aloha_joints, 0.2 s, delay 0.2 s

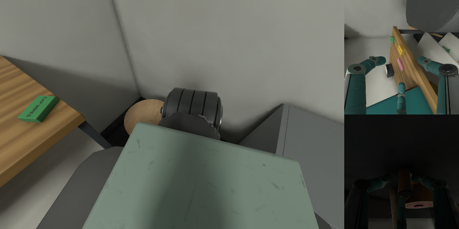R joints -5 31 -60 34 -25 -26 104, 121 -501 32, 22 -39 -90, 97 -2 24, 50, tips 0 -33 146, 28 16 147, -29 17 146. L joints 95 86 -60 128 -56 68 162, 331 211 902, 23 -88 -42, -58 22 -78, 79, tips 0 48 147, 41 -23 146, -41 -24 147. Torso joints 22. Base. Head -75 54. Camera 41 -70 1047, 15 -56 -81, -96 -27 0
[1.665, 1.495, -1.052, 2.229, -0.972, 1.190, 2.836, 0.56, 0.000, 0.048, 0.147, 0.041, -0.023, 0.146, -0.041, -0.024, 0.147, -0.084, 0.533, -1.045, 0.587, -0.430, -0.451, 1.813, 0.35, 0.000, -0.033, 0.146, 0.028, 0.016, 0.147, -0.029, 0.017, 0.146, 0.022, 0.000, 0.000, 0.000, -1.301, 0.951]

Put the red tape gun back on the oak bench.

[1.665, 1.495, -1.052, 2.229, -0.972, 1.190, 2.836, 0.56, 0.000, 0.048, 0.147, 0.041, -0.023, 0.146, -0.041, -0.023, 0.147, -0.082, 0.523, -1.043, 0.571, -0.458, -0.453, 1.829, 0.28, 0.000, -0.028, 0.147, 0.023, 0.013, 0.147, -0.024, 0.014, 0.147, 0.022, 0.000, 0.000, 0.000, -1.300, 0.951]
